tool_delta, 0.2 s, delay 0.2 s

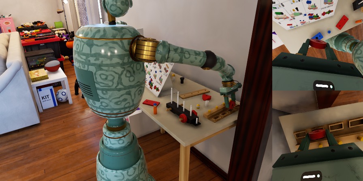R 546 658 1120, 15 96 -22, -84 1 -55, 51. L -67 407 1505, 25 97 -4, -16 0 -99, 51. Base. Camera 711, -3 43 90, 100 6 0

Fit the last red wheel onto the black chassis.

R461543442488500543490 L551572562505499482490 B500500500
